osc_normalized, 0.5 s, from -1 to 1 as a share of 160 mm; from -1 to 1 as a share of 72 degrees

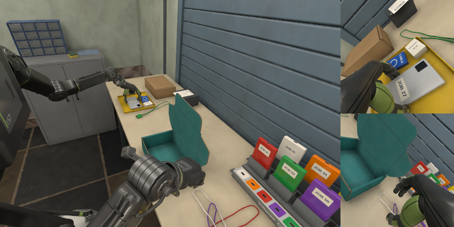R 497 -297 141, 15 7 -99, 90 39 16, 47, tips 15 16 124, 24 78 126, 6 77 125, -10 40 66, -21 39 59. L 536 472 18, 0 2 -100, -100 -2 0, 66, tips 15 -6 124, 24 -88 125, 6 -88 125, -10 -40 61, -21 -40 55. Base. Camera 319 -568 592, 36 76 -55, 91 -42 2

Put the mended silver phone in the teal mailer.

[0.003, 0.003, 0.000, 0.000, 0.000, 0.000, 0.02, 0.000, 0.000, 0.000, 0.000, 0.000, 0.000, 0.000, 0.000, 0.000, 0.000, 0.000, 0.000, 0.000, 0.000, 0.000, 0.002, 0.002, 0.080, 0.000, 0.000, 0.000, -0.07, 0.000, 0.000, 0.000, 0.000, 0.000, 0.000, 0.000, 0.000, 0.000, 0.001, -0.006, -0.019, -0.004, 0.000, -0.017, 0.000, 0.000, 0.000]
